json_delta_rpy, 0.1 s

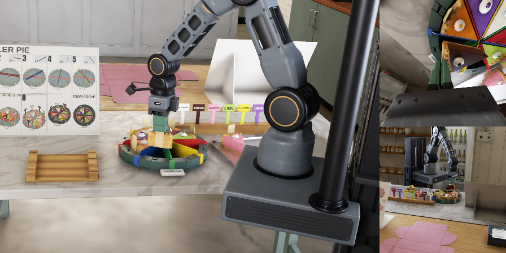R 430 -105 131, 0 0 -100, 4 -100 0, 1. Base. Camera 0 1353 721, 21 -91 -36, -96 -26 8

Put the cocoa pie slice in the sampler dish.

{"arm": {"position": {"x": 1.4, "y": 1.1, "z": -2.7}, "rotation": {"roll": -0.1, "pitch": 0.1, "yaw": 0.5}, "grip": 0.00}}
